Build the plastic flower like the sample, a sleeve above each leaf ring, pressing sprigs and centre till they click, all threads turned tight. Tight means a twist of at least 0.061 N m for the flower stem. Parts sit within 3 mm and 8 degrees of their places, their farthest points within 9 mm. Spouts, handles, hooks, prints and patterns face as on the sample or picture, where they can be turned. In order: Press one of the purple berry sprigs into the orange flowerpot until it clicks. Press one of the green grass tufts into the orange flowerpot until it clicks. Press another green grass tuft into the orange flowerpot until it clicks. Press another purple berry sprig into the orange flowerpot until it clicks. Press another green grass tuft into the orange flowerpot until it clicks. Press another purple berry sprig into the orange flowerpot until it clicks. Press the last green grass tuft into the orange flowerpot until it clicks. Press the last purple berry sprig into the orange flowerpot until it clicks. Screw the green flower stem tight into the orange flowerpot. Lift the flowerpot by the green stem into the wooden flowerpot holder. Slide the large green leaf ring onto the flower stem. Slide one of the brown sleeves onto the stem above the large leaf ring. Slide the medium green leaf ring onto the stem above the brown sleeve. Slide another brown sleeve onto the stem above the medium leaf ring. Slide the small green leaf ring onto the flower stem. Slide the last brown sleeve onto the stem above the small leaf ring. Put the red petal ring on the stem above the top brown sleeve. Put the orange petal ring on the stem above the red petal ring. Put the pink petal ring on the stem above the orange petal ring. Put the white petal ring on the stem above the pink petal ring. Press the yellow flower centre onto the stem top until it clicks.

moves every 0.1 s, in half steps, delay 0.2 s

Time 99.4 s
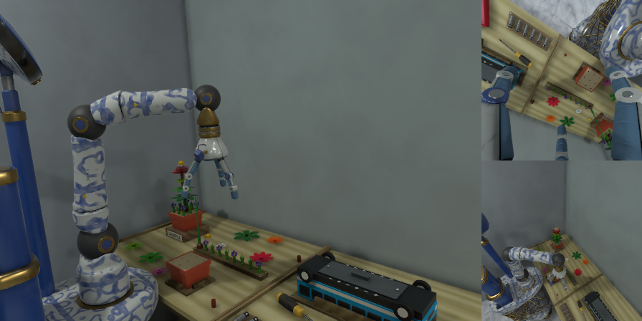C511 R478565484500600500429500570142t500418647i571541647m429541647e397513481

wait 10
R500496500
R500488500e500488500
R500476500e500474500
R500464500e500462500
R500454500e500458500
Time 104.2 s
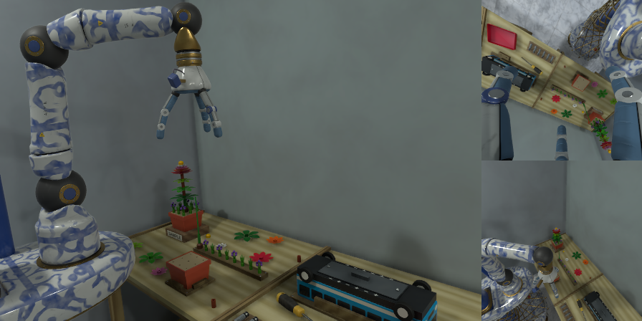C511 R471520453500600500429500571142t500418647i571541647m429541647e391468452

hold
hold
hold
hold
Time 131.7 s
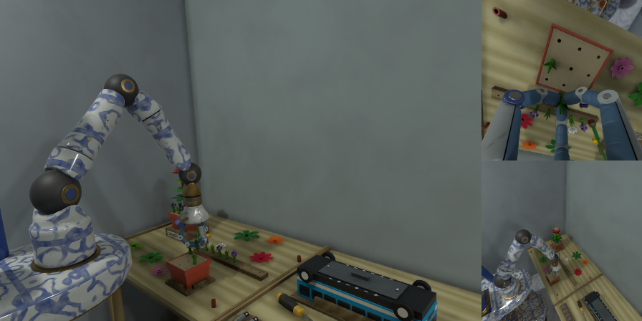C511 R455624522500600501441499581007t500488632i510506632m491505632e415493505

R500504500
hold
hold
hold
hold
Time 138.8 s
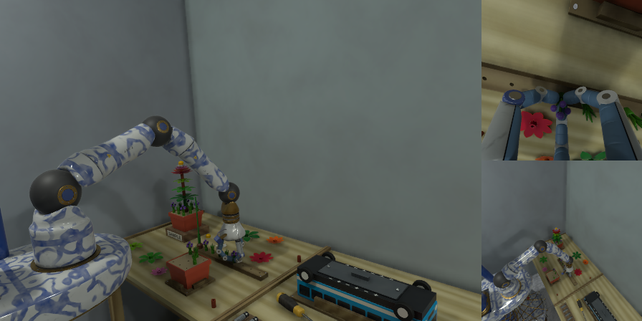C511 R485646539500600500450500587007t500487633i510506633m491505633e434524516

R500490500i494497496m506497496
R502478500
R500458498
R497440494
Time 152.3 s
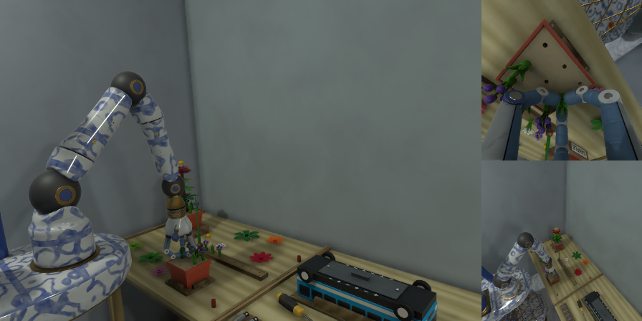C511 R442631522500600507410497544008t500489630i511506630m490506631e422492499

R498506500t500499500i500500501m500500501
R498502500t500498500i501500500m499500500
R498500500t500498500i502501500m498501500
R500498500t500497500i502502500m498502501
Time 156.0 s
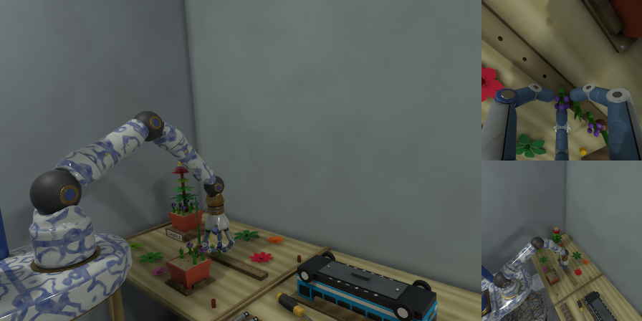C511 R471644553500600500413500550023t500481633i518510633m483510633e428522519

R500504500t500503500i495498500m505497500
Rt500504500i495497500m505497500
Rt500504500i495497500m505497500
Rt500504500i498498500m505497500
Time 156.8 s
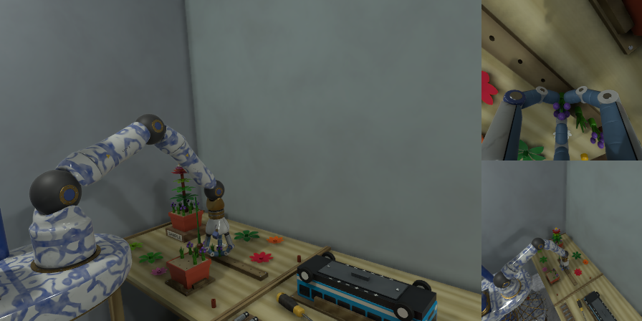C511 R471646553500600501413500550008t500487633i511506633m491505634e428523520

R500498500t500503498i496498497m504498497
R500490500
R500476498i495498497
R499454496
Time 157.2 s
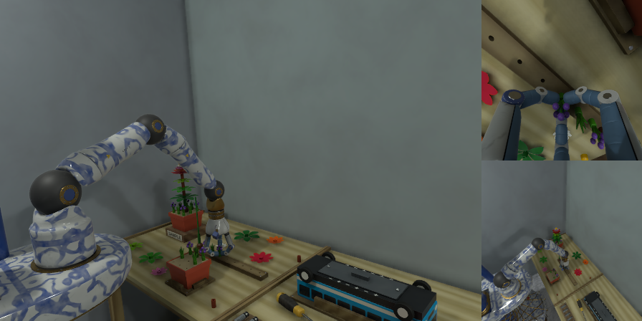C511 R471645553500600501413500550007t500488632i510506632m491505632e428522519

R499434492
R496420478
R492414459m505498497e472426469
R486418437i495497496m505497496
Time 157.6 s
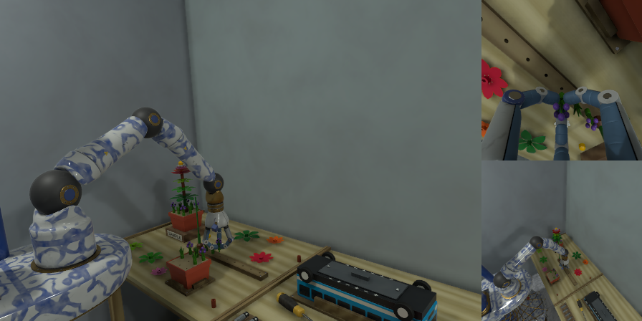C511 R471635552500600501413500550007t500488632i510506632m491505632e425512516

R478428425t500504498i494497496m506497496
R470444414
R457460410
R438476418
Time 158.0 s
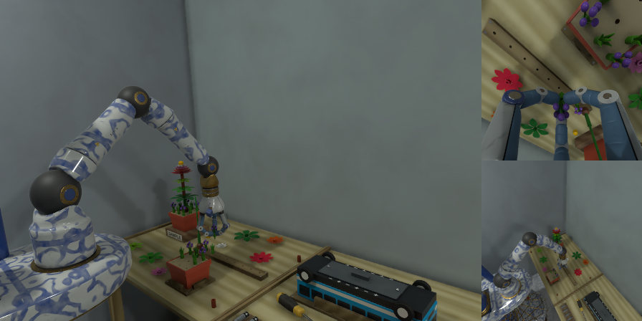C511 R467619538501600501413500550007t500488632i510506632m491505632e419495505

R422490431t500503498
R410506446
R406518457e464478491
R417532471e474494505
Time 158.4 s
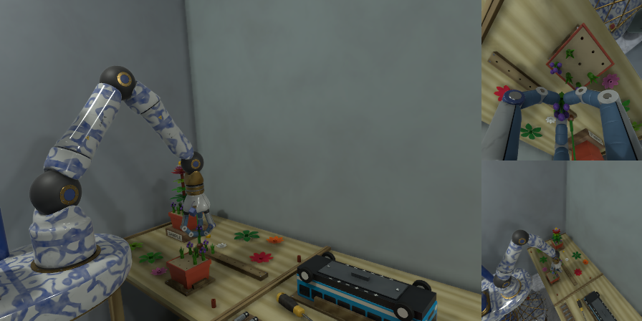C511 R453614522501600501413500550007t500488632i510506632m491505632e412485496

R433540480t500502499i496498498m504498498e494506513
R459542487e511514516
R480534494e517518517
R494522499m504498497e514514510
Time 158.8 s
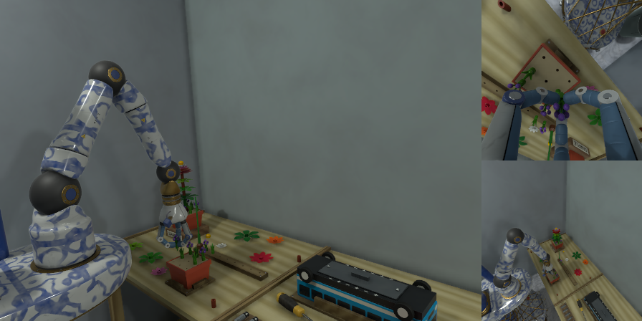C511 R437621516500600501413500550007t500488632i510506632m491505633e410485498

R498510500e509508504
R502504500e504502501
Re502500502
hold
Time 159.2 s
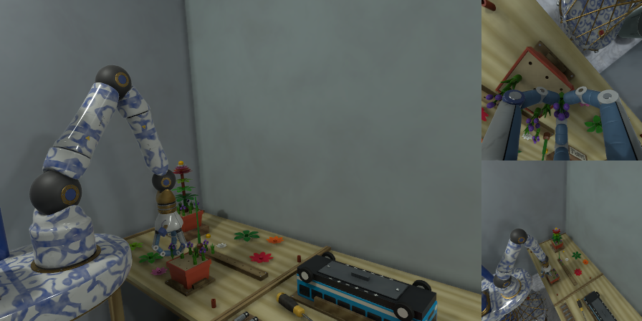C511 R436626515500600501413500550007t500488632i510506633m491505633e412487499

hold
hold
R500506500500498498500
R500510500500494498500
R500512500
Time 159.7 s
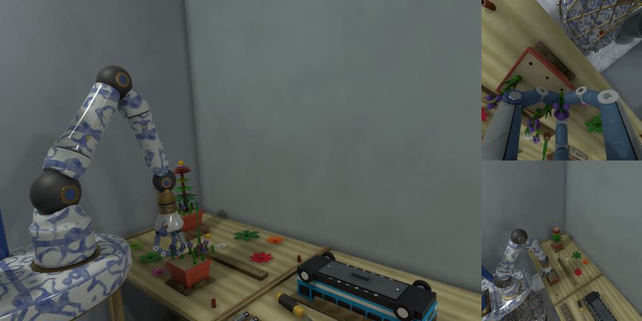C511 R436626515500600501413500550007t500488632i510506633m491505633e412487500

R502510500
R500510500
R500508500
R500506500
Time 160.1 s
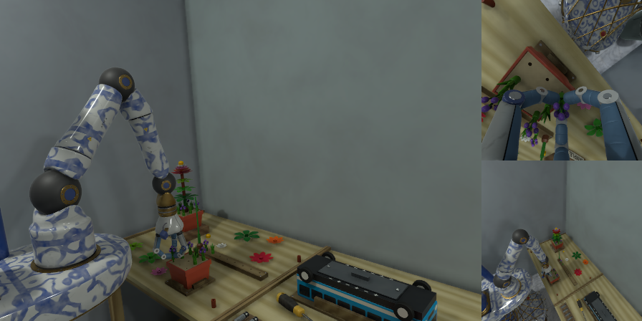C511 R436628515501600501412500548007t500488632i510506632m491505632e414489501

Ri495497497m505498497
Rt500503499i494497497
Rm506497497
hold
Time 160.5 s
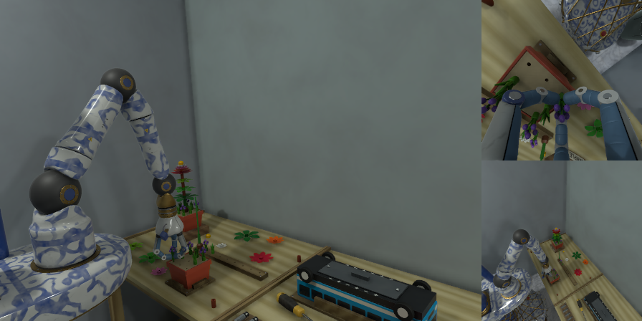C511 R436629515501600501412501548007t500488631i510506632m491505632e414489501

R500496500
R500486500
R500482500i495497497m505498497
R500482500t500502499i496498497m504499498
R500488500
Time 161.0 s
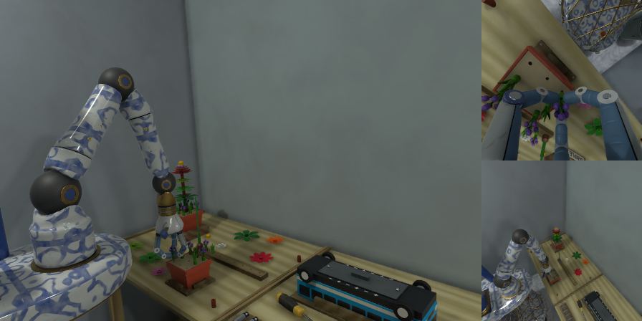C511 R436626515501600501412500548006t500488632i510505633m491504632e413487500

hold
R500498500m504498497
hold
hold
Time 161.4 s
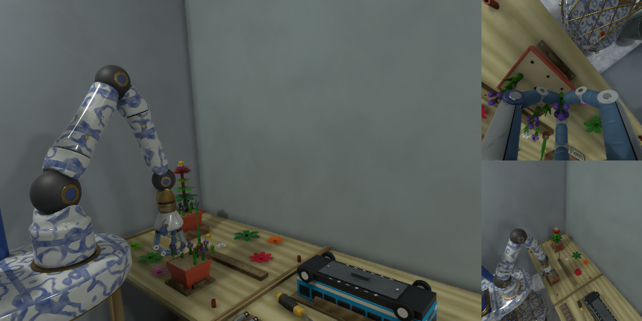C511 R436625515501600501412500548007t500488632i510506633m491505633e411486499

R500510500504502499500
R500518500506504499500
R502516500504504499500
R500510500
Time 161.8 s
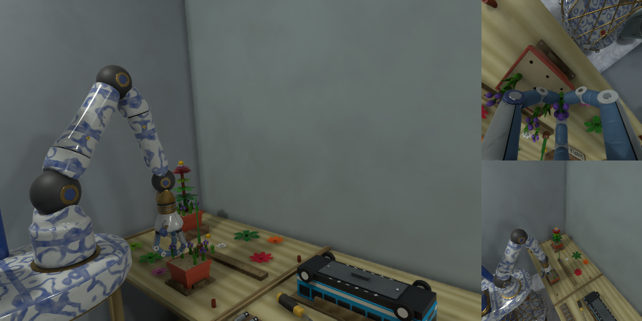C511 R436627516501600503413500549007t500488632i510506633m491505633e414487498

R500508500
R500508500
R500506500
hold
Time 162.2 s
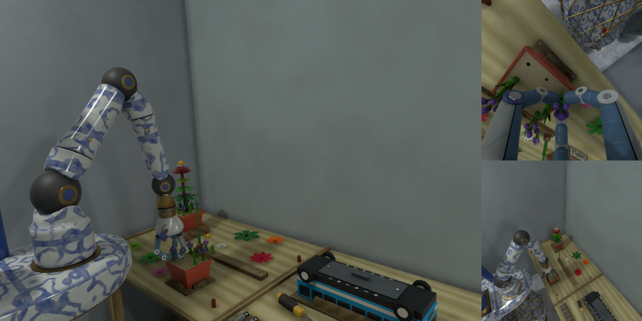C511 R436629516501600503413500549007t500488632i510506633m491505633e416489499

hold
hold
R500504498t500506496i491495493m509496494
R500510498t500511492i485491487m515492488
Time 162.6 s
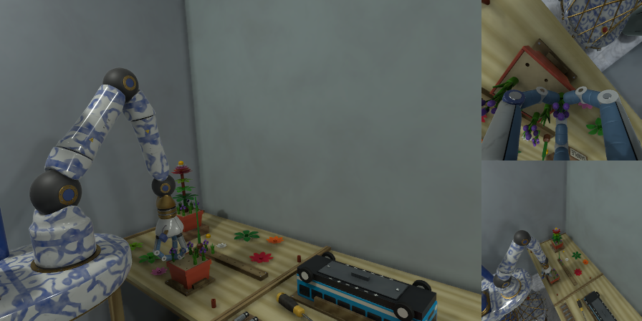C511 R436629516501600503413500549007t500488632i510506633m491505633e417489499

R500516500t500514489i481489483m518490483
R500518500t500514489i480488481m520489481
R500520500t500516487i478487478m522488478
R500524500t500518486i476486476m524486475
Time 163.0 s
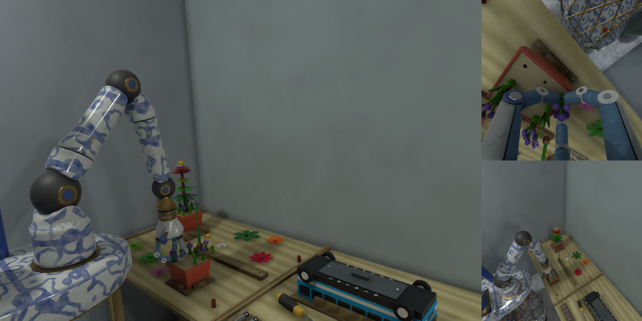C511 R436631516502600503413500549007t500488631i510506632m491505632e419490500

R500524500t500519486i475485475m525486474
R500522500t500514490i480488483m520488482
R500512500t500505497i492495495m508495495
R500502500t500499500i500500501m500500501
R500498500t500499500i501501500m499501500
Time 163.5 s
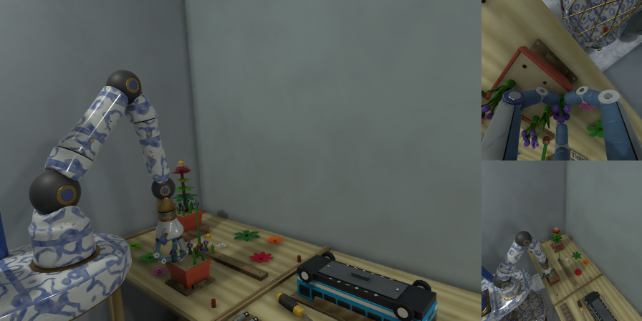C511 R436631516502600504413500549007t500488630i511506631m491505631e419490500

R502496500t500498500i502501500m498501500
Rt500497500i502501500m498501500
R500498500t500494500i505503500m494504500
Rt500492501i507504500m491505500
